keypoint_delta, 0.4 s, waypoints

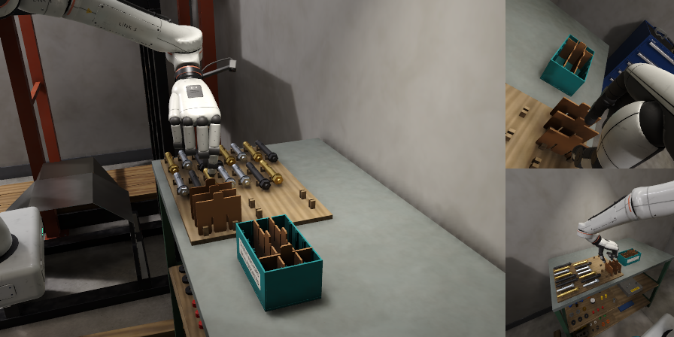R -110 408 980, 2 100 -8, 23 -8 -97, 22, tips 21 36 177, 22 97 178, 8 62 105, -14 57 94, -30 56 84. Base. Camera 553, -1 40 92, 100 3 0

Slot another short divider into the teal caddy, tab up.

R500505499498500507500501498t500500500i499500500m500500500r500500499l500500500 B500500500
